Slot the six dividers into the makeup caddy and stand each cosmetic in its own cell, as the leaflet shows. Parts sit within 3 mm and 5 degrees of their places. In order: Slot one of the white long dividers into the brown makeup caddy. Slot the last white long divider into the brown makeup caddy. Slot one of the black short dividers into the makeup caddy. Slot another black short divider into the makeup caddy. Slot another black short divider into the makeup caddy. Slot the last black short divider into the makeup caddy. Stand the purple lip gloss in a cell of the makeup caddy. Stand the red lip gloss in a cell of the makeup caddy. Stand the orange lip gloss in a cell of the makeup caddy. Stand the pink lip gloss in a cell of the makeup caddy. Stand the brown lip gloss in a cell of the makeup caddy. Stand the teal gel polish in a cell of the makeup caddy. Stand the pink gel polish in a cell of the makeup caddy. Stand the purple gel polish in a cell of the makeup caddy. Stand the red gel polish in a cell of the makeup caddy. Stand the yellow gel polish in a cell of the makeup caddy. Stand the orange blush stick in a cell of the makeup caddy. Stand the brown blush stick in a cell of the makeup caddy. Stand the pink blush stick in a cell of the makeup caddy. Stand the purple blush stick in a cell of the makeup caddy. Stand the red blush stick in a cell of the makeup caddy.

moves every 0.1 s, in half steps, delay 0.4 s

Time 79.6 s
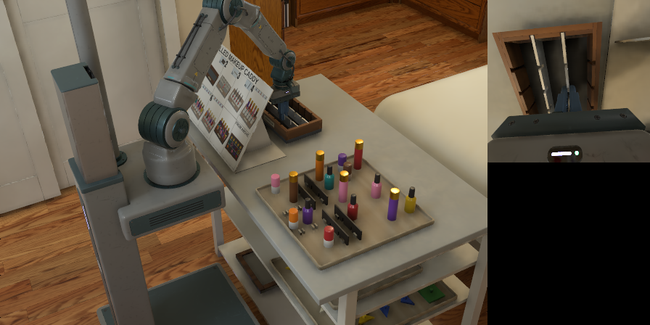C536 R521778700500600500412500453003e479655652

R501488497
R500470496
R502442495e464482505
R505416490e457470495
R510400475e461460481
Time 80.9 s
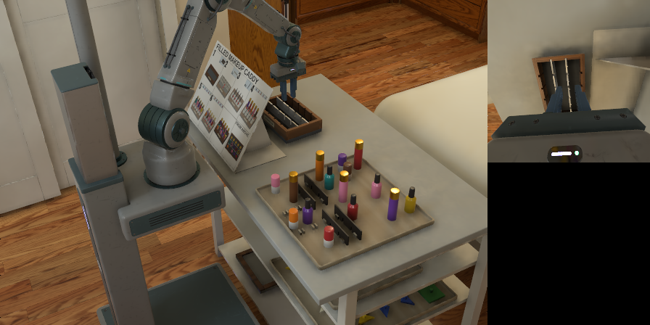C536 R526750687501600500412501453024e472639637

R530504382500502500500
R523504380
R518504380
R512506380e487488477
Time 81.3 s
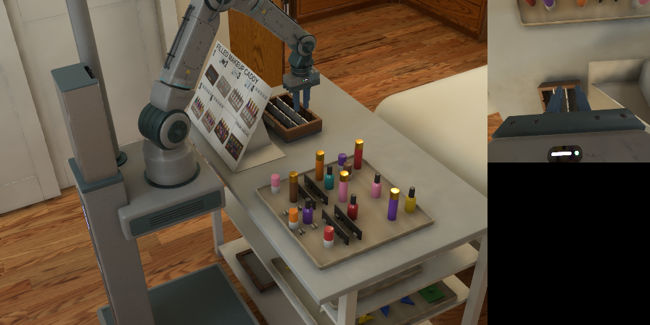C536 R535749664500600501411500454024e476636626

R508506379498502501500
R503506379
R499510379
R499528385
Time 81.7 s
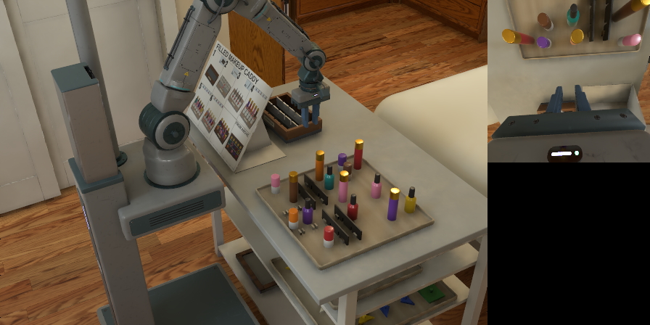C536 R539750640500600501411501455024e479633616

R498548400
R500568427500502500500
R501576457
R501560480
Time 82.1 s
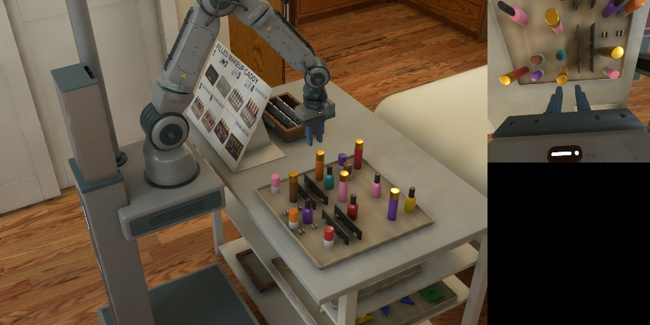C536 R539751616500600500410500455024e479631607

R500538494
hold
R496504500
hold
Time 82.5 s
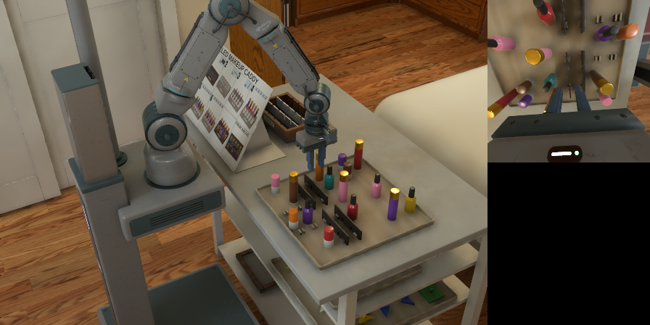C536 R539762601500600501410500456024e488635601

hold
hold
hold
R488496502
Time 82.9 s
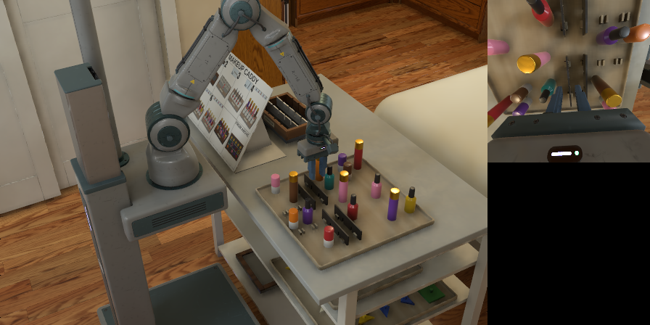C536 R540768600500600500410500456024e490637601

R484496504
R485496506
R490498502
hold
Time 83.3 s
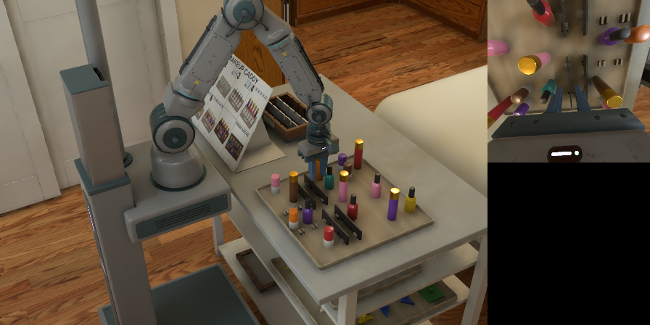C536 R540768599500600500410500456024e487635602

hold
hold
hold
hold
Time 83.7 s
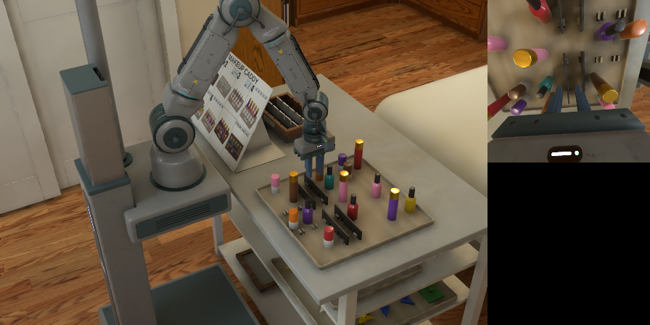C536 R537767601500600500410500456024e485634603

hold
hold
hold
R504504494
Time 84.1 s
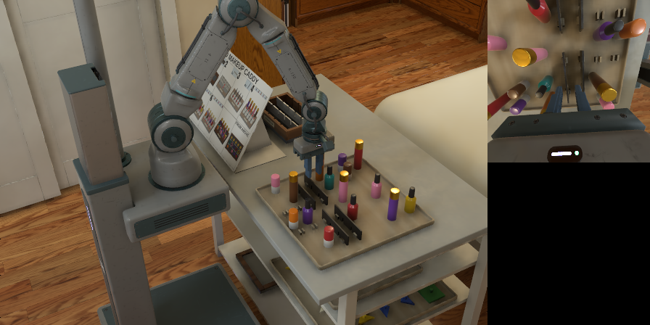C536 R537766601500600500410500456024e486634603

R506504493
R506506493
R504506494
R502504495
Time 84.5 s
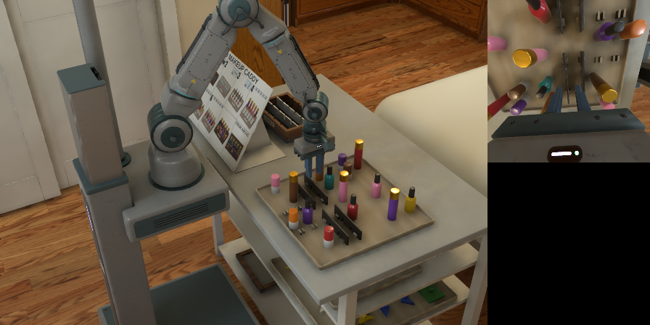C536 R538767601500600500410500456024e487635602

hold
hold
hold
hold
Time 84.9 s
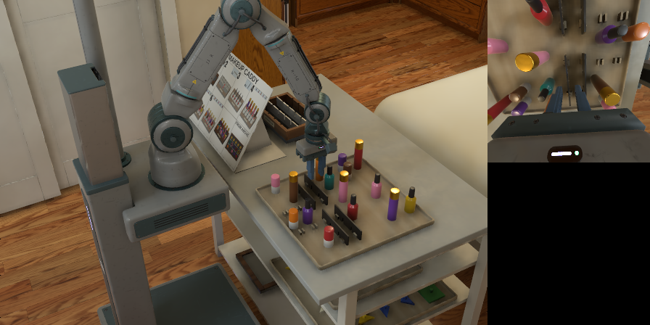C536 R539767600500600500410500456024e488636602

hold
hold
hold
hold
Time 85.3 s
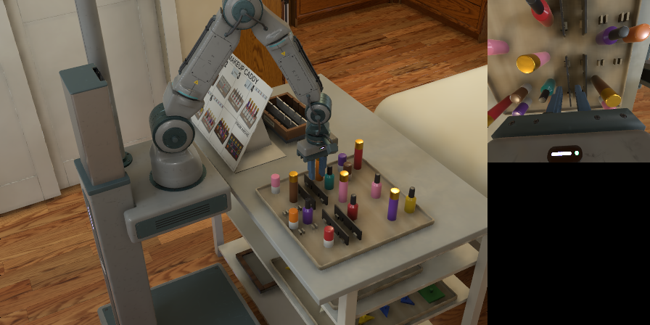C536 R539768600500600500410500456024e487635602

R496500500
R494500500
hold
R497500497
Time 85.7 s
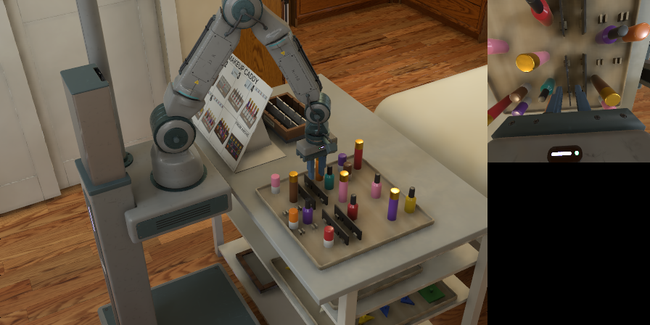C536 R539767600500600500410500456024e486635603

hold
hold
R497512499
R500526500
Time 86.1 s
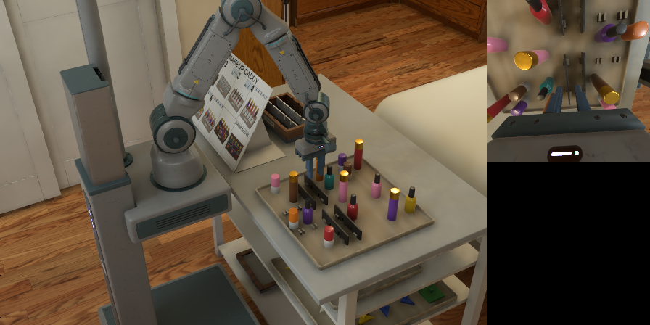C536 R538767600500600500410500456024e486634603

R500544500
R504554499
R501546497
R501530497
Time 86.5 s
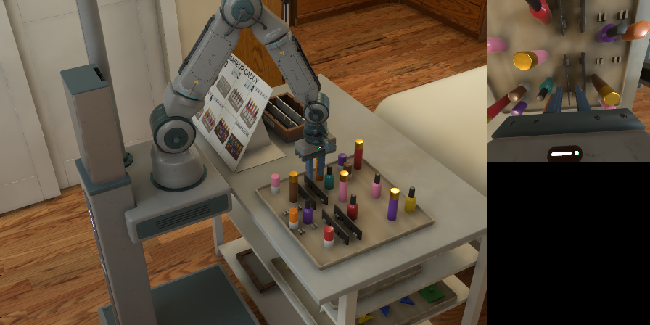C536 R538768600500600500410500456024e486634603

R500512496
hold
hold
R497500499500500500476
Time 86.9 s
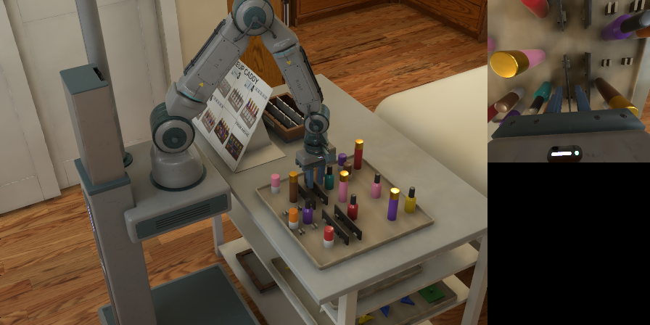C536 R539777601500600500410500456024e494640603

hold
hold
hold
hold
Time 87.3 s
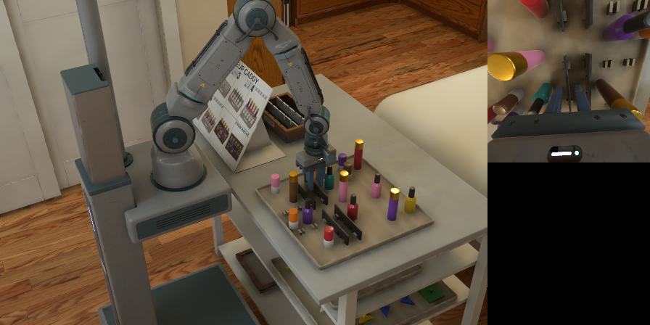C536 R539778601500600500410500456024e494640603

hold
hold
hold
R499504496
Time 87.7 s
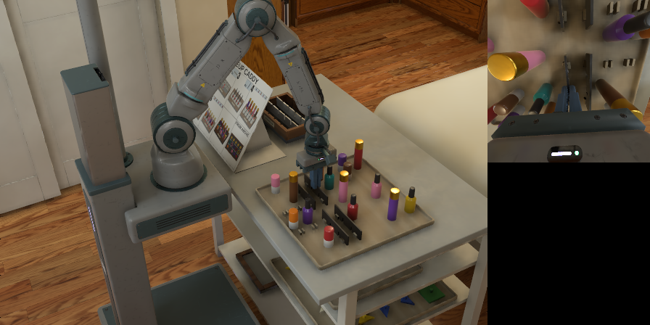C536 R539778601500600500410500456003e494640603

R500506496
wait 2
R499494498e508510521
R499478496
R501448497
R499422498
R498402501500508500500
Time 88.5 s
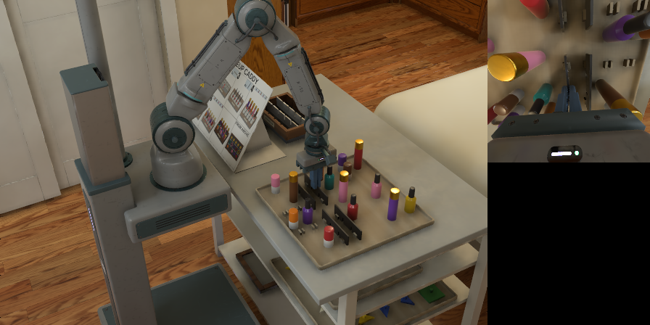C536 R539778600500600500410500456003e495641603

R499394509500518500500
R505398526500528500500
R509408546500532500500
R514428570500534500500
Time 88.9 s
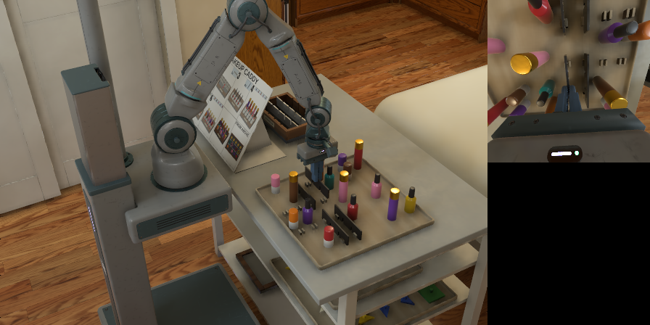C536 R539768600500600500410500456003e487635603

R518448587501534502500
R523470600501536502500e519520561
R525486604501536502500
R525496604500534500500
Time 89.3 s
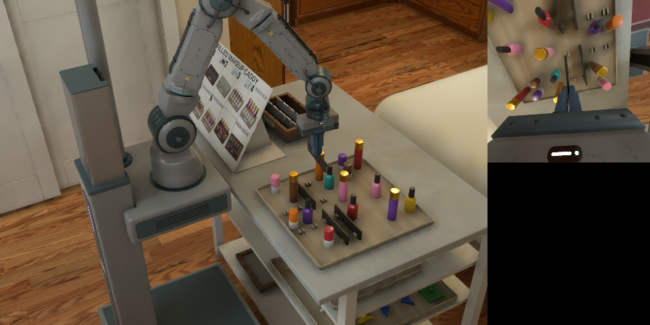C536 R540747606501600500404501472003e472627604

R522500603502534499500
R518504602503534501500
R513508602503534501500
R509514602503534501500
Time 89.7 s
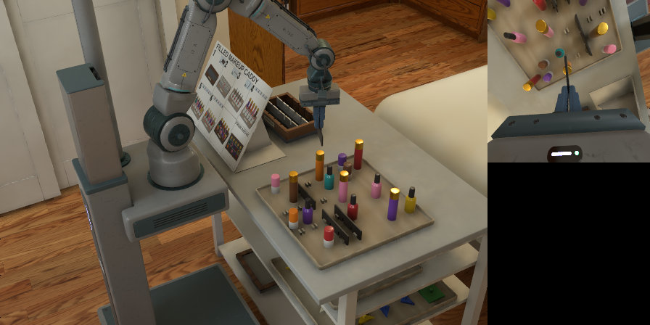C536 R543739627500600499400500497003e472629612

R495516605501534502500
R478520607500534500500e480530582
R470522606500534500500
R462526602501534497500
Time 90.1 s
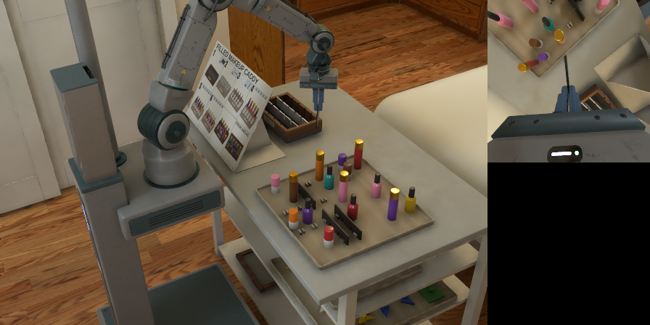C536 R545738649500600499402501521003e476634623

R459532599502536499500
R456538592502536499500
R457542585501534502500
R448544584500534500500
